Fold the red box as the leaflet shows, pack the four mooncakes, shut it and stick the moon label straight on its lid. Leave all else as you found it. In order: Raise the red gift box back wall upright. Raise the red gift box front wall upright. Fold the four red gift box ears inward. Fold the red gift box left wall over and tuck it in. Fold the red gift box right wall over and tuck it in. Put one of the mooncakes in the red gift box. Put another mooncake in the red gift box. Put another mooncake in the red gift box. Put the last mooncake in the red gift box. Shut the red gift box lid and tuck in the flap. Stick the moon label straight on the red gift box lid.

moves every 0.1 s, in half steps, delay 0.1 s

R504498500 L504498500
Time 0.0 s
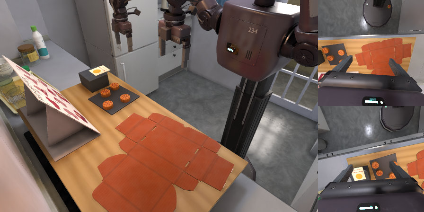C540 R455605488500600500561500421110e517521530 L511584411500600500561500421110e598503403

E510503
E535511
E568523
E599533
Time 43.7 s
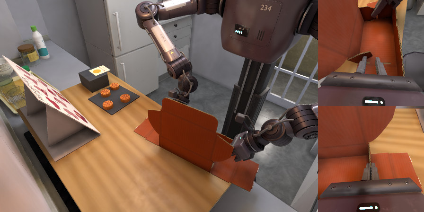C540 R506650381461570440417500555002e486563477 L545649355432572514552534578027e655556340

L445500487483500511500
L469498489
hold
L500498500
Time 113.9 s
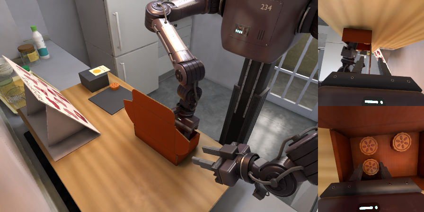C540 R517653376486598484426500567048e498556449 L528621335435547560432500426042e632572341

hold
hold
R499498504
hold
hold
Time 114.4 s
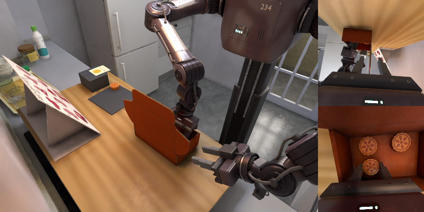C540 R517653376486598484426500567048e498556449 L528621335435547560432500426042e632572341

hold
R500498503500500500518
hold
hold
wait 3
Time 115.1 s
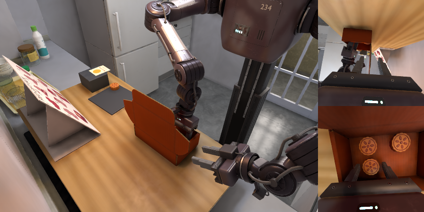C540 R517653376486598485426500567066e498556449 L528621335435547560432500426042e632572341

R500482506
R503450508
R504422510
R503406514e493448510
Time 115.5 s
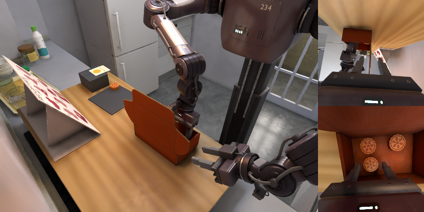C540 R517644377486598484426500567066e497551450 L528621335435547560432500426042e632572341

R482418535e484434530
R448452569e467454564
R422482592e456480595
R412498602500500500500
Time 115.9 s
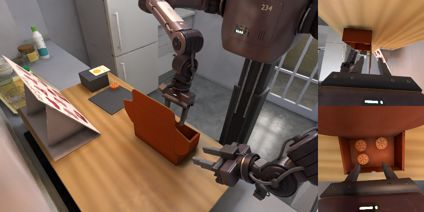C540 R508632389486598484426500567066e490541465 L528621335435547560432500426042e632572341

R412502602
R415502599500498500500
R417502598
R418502599
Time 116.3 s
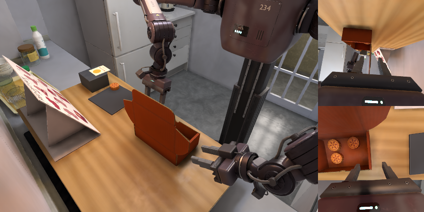C540 R490633408486598484425501566066e485541485 L528621335435547560432500426042e632572341

R417502598
R415502599
R415502599501498501500
R415502599
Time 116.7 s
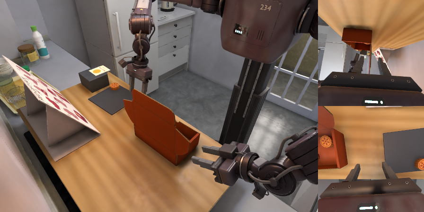C540 R472633430486598484425500566066e486544509 L528621335435547560432500426042e632572341

R415504599
R417504598
R417502598
R417502595500498500500
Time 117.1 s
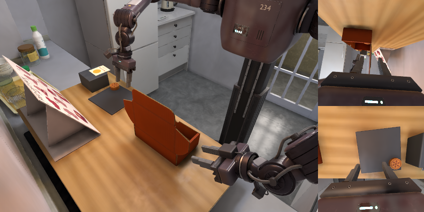C540 R450634454486598484425500566066e493548529 L528621336435547560432500426042e632572341

R429510582
R450522558
R473520533
R493508513e493494490 Le492498500
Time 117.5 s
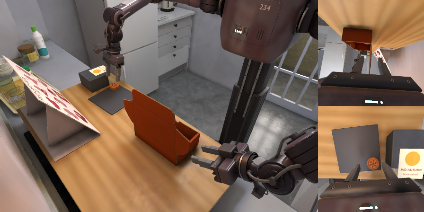C540 R438638468487598484424501565066e495550533 L528621336435547560432500426042e632572341

R501500501
hold
hold
hold
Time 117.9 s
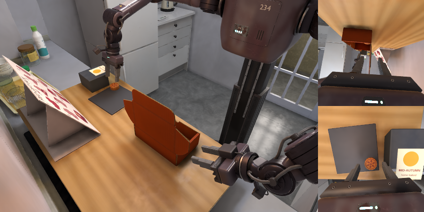C540 R437639468486598484424500565066e495549532 L528621336435547560432500426042e632572341

hold
R506496497
hold
hold
R503498500
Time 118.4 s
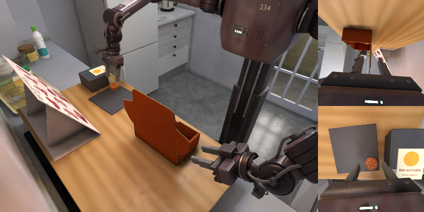C540 R438639468486598484424500565066e495549532 L528621336435547560432500426042e632572341

hold
R504504501
R507528504
R507554507
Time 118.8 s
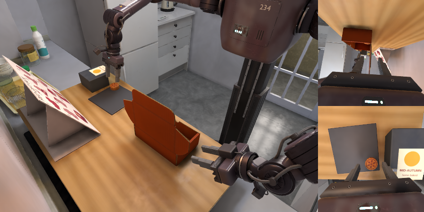C540 R438641468486598484424500565066e495549532 L528621336435547560432500426042e632572341

R506560506
R506552503
R504528501
hold
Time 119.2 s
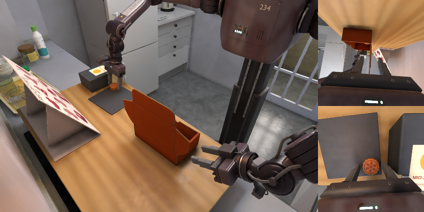C540 R439652469487598484424500565066e494551530 L528621336435547560432500426042e632572341

R503496500
hold
R503498500500500500497
R503498500500500500496
hold
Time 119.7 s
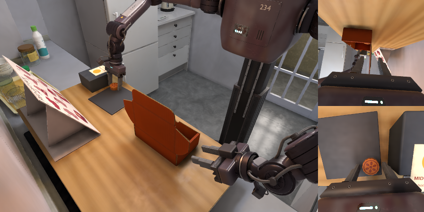C540 R439652469486598484424500565066e493551530 L528621336435547560432500426042e632572341

hold
hold
R503496500500500500497
hold
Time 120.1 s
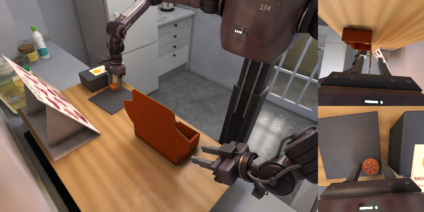C540 R439652469486598484424500565062e493551530 L528621336435547560432500426042e632572341

R503498500500500500497
hold
R503498500500500500497
hold
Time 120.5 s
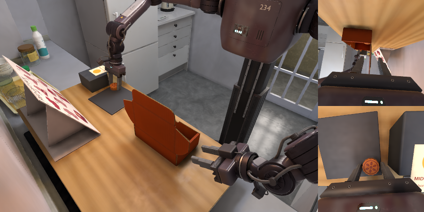C540 R439652469487598484424500565056e493551530 L528621336435547560432500426042e632572341

R503498500500500500497
hold
R504498501501500501497
hold
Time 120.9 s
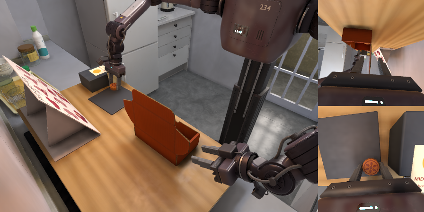C540 R439652469487598484424500565048e493551530 L528621336435547560432500426042e632572341

R503498500500500500500
R501498501
hold
hold
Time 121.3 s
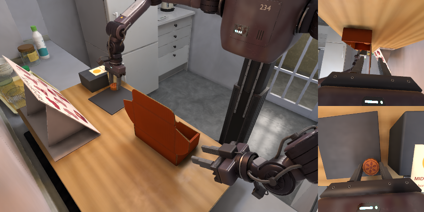C540 R439652469487598484424500565047e493551530 L528621336435547560432500426042e632572341

hold
R503464500
R507430496
R525420472
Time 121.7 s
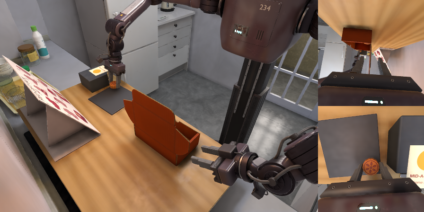C540 R439645468487598484424500565047e495550532 L527621336435547560432500426042e632572341

R549428445
R571454418
R582480401500502500500e475484452
R588492395e469480438
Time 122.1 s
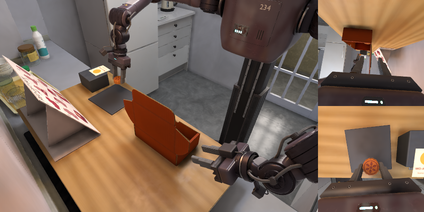C540 R453635452486598484424500565047e492548528 L528621336435547560432500426042e632572341

R588492395e467484425
R588492398500502500500e469486415
R589492400e472486401
R591492398e477486393
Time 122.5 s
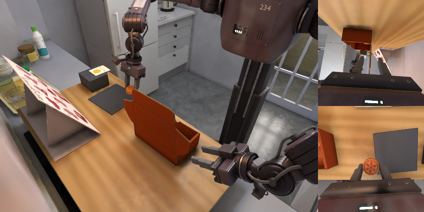C540 R471634429486598485425500566047e486544510 L528621335435547560432500426042e632572341

R588492398
R586492397500502500500
R586492397
R586496400
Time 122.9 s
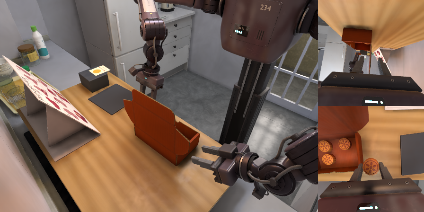C540 R490632406486598485426499567047e484543485 L528621335435547560432500426042e632572341

R581504408e524500385
R555536439
R523566472497502500500
R501580493
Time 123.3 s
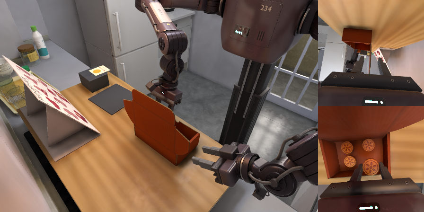C540 R503638391486598485426499567047e488544468 L528621335435547560432500426042e632572341

R493574499
R494554500
R497532497
R497514500
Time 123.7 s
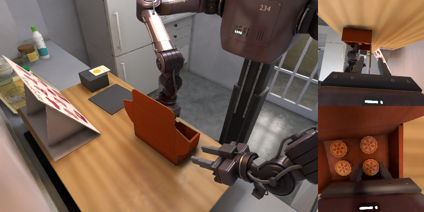C540 R502653390486598485427500568047e489553464 L528621335435547560432500426042e632572341

hold
hold
hold
R500498503
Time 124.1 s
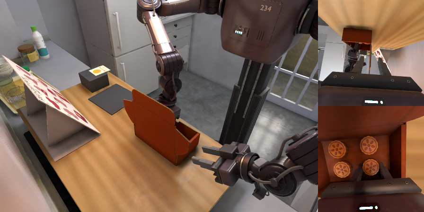C540 R501653390486598484426500568047e489553464 L528621335435547560432500426042e632572341

hold
R500498503
R499498504
hold
hold
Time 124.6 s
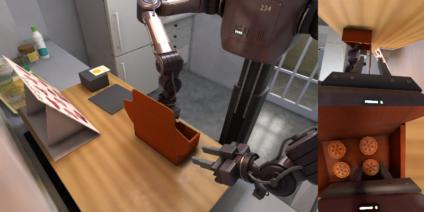C540 R501653390486598484427500568047e489553464 L528621335435547560432500426042e632572341

hold
R500500503500500500516
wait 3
R501498504
hold
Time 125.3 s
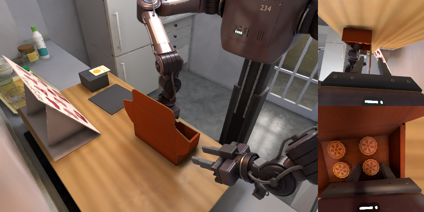C540 R501654390486598485426500568063e489553464 L528621335435547560432500426042e632572341

R500480503 L490498496
R501450501 L469498483
R497422503 L452498475
R492404511e496450516 L446500472
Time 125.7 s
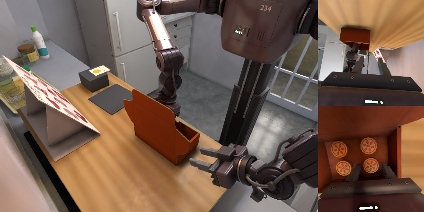C540 R501648390486598484426500568063e489551465 L525621333435547560432500426042e627570341

R475404528e492444537 L459496479
R449416551e487456561 L483492492
R434426566501502496500
R428426566501508493500e494458574
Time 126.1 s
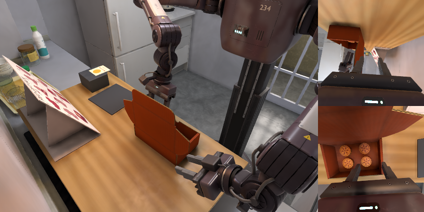C540 R493627397486598484427500568063e486539480 L516621327435547560432500426042e609564345

R438436548501520482500e504448549
R456450521501536465500e506470514
R472462497503546455500e504486487
R483468486503548452500e504492470
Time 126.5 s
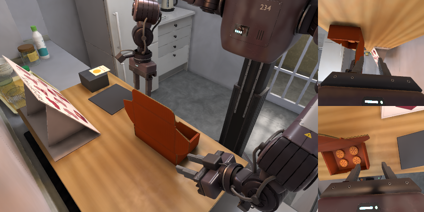C540 R481614405503599486443513581063e486531487 L516620328435547560432500426042e609564345

R490472482503548452500e504498467
R494472480503548452500e504504462
R494470477501548453500e504504462
R493472476501548453500e504508465
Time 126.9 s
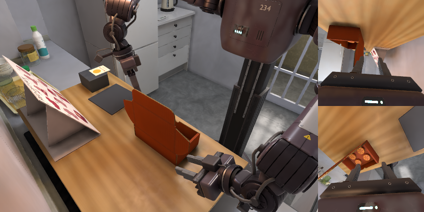C540 R478609401530594483478524595063e487531483 L516621327435547560432500426042e609564345

R492472477501548453500
R490472476503548452500
R489470475501548451500e499524479
R490470473501548453500e494530492
